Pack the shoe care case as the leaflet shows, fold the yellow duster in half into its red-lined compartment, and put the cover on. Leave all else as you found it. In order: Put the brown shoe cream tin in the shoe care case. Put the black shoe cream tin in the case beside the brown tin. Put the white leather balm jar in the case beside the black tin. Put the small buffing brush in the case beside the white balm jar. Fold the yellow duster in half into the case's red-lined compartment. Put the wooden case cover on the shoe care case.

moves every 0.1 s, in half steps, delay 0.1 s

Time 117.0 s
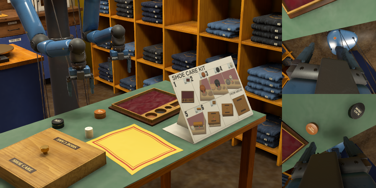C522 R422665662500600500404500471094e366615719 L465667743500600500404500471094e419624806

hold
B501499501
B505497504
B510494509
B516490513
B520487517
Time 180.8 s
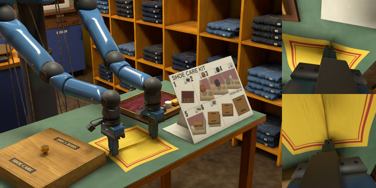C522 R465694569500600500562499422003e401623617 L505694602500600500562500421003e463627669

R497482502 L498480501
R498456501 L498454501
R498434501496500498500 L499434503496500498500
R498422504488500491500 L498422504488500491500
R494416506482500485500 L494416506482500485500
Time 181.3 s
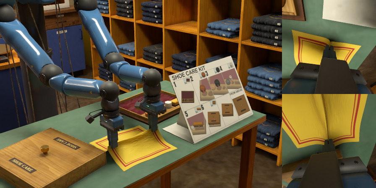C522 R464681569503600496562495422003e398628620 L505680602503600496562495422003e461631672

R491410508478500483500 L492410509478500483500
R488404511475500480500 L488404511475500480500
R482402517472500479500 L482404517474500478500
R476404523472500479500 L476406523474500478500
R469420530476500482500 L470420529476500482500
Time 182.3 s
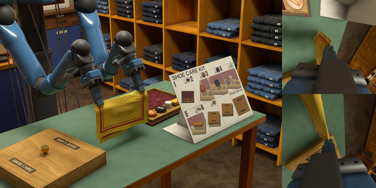C522 R453645580530588462554452431003e384646635 L493645613530588462555452431003e448647687

hold
hold
R498500501
R498498501 L498498501
R500488500e500488500 L500488500e501488502
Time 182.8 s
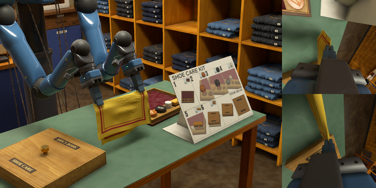C522 R453645580530588462554452431003e384646635 L493645613530588463555452431003e448647687

R500476500e500474500 L500476500e501474502
R500464500e500464500 L500464500e501464502
R498454501e503458498 L499454503e502458499
R498446501e505454497 L499446503e504454495
R500452500e503456498 L500452500e501456497
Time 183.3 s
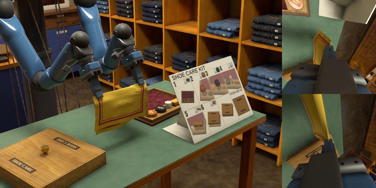C522 R453634580530588462554452431003e385636635 L493634613530588463555452431003e449637687

R500458500e502458499 L500456500e502458499
R500462500e498460501 L500462500e501460502
R500458500e500460500 L500460500e500460500
R498458501e500460500 L500458500e500460500
R498460501e500460500 L500458500e500460500
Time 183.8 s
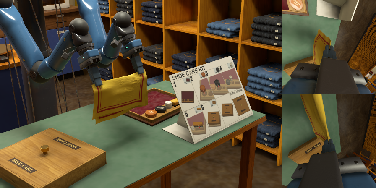C522 R453623580530588462554452431003e385624634 L493623613530588463555452431003e449626686

R500462500e500460500 L500460500e500460500
R500462500e500460500 L498462501e501462502
R500460500e500460500 L500462500e499462503
R498462501e498460501 L500462500e499460503
R498466501e495462503 L500466500e499462505
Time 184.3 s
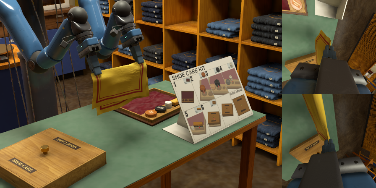C522 R453612580530588462554452431003e385613635 L493612613530588463555452431003e449614687

R500478500e495472503 L498478501e497472506
R500492500
hold
hold
hold
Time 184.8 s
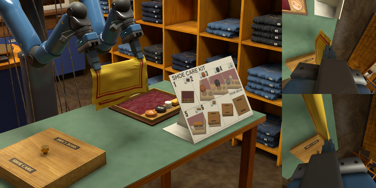C522 R453609580530588462554452431003e384610635 L493609613530588463555452431003e448611687

hold
B500500501
B499503508
B497508522
B495514537
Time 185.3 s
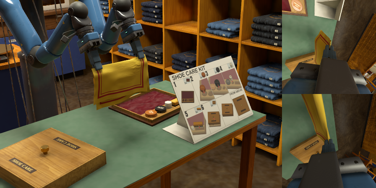C522 R457609583531588464556452433003e387610637 L496609617531588464557452433003e450611691

B493519551
B492523561
B491526567
B490526569
B490525568
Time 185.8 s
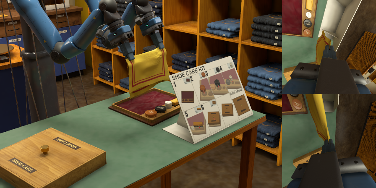C522 R491609619538588471571452448003e410610654 L522610661538588472571452448003e458611721

B491522562
B493519554
B494515542
B496510529
B499504513
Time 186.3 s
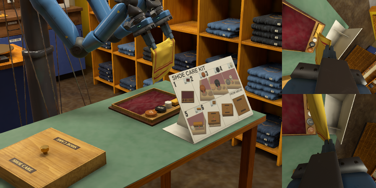C522 R511609653543588479579452462003e425610672 L533609700543588479579452462003e460611747

hold
hold
hold
hold
hold
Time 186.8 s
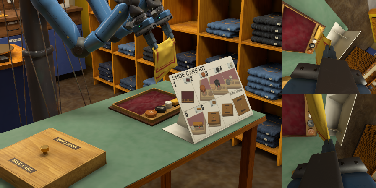C522 R511609652543588479579452462003e425610671 L533609698543588480579452462003e460611747

hold
hold
hold
hold
hold
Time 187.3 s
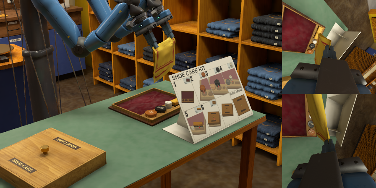C522 R511609653543588479579452462003e425610672 L533609700543588480579452462003e460611747

hold
hold
hold
hold
hold
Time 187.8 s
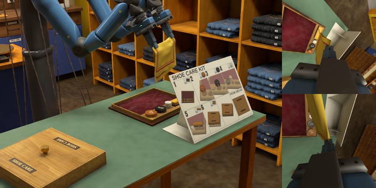C522 R511609653543588479579452462003e425610672 L533609700543588480579452463003e460611747

hold
hold
hold
hold
hold
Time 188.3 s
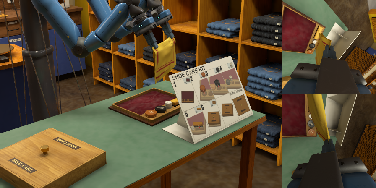C522 R511609653543588479579452462003e425610672 L533609700543588480579452462003e460611747

hold
hold
hold
hold
hold
hold
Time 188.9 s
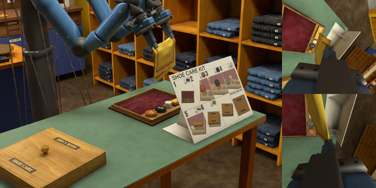C522 R511609653543588479579452462003e425610672 L533609700543588480579452462003e460611747

hold
hold
hold
R496508500 L498508500
R494520502500502500500 L498520500500502500500
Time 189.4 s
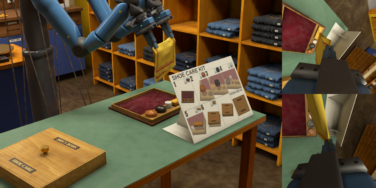C522 R511610653543588479579452462003e425610672 L533610700543588480579452462003e459611747

R486538507500508500500 L500538500500508500500
R477554514500516500500 L502554500500516500500
R469570518500522500500 L502570500500522500500
R465580522500524500500 L504580498500524500500
R464584525500526500500 L504586496500526500500
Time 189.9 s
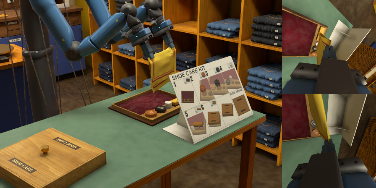C522 R504626656539588473572452450003e413616675 L534626699539588473573453450003e454615753

R465584522500526500500 L502584496498526500500
R471574520500522500500 L502574494498524500500
R477562518500518500500 L502560496500518498500
R485542511500512500500 L498542498500510498500
R490526505 L496526500500504500500
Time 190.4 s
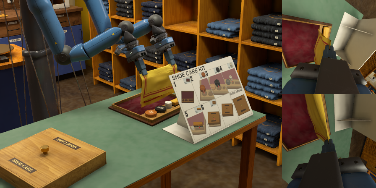C522 R497645661534588465561452437003e402620678 L534645698534588466562452438003e449618758

R494520502 L496520502
R496522504 L496520502
R494530506500500498500 L494530506500500498500
R489540511498500498500 L491542511498500496500
R481546517496500496500 L483546517496500496500
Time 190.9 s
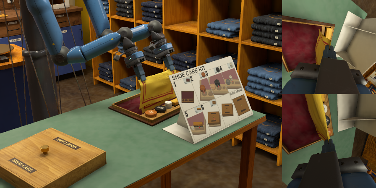C522 R495653663534587465561451437003e398621678 L533653699535587465561451438003e446620760

R478546524494500494500 L478544524494500494500
R476544524494500494500 L474542526494500494500
R474542526494500494500 L474542526494500494500
R474540528493500492500 L474540526493500492500
R474540528493500492500 L474540528493500492500
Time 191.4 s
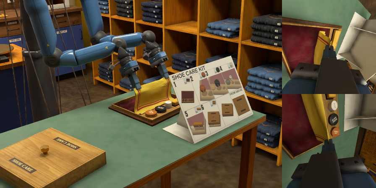C522 R489665670539583460558444441003e388623679 L526665706539583460558444441003e433623768

R472540526493500492500 L472540528493500492500
R472538528494500494500 L472540528493500492500
R472538530494500494500 L472538528494500494500
R472538528494500494500 L472538530494500494500
R472538528496500494500 L472538530494500494500
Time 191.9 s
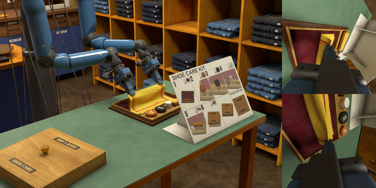C522 R481676678544577454554437444003e380624678 L518676714544578455555437444003e421624775

R472538530496500494500 L472538528494500494500
R472536528496500494500 L472536528496500494500
R474532526496498496500 L474532528496500494500
R481524519498498498500 L479524522
R489516513498500498500 L487514513498500498500
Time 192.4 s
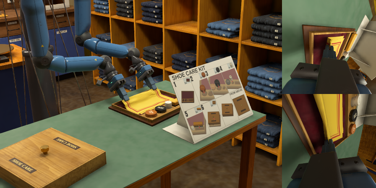C522 R474685685547574452551432447003e377624677 L511686721548574452552432447003e411623779

R494508506 L494506504
hold
hold
hold
hold
hold
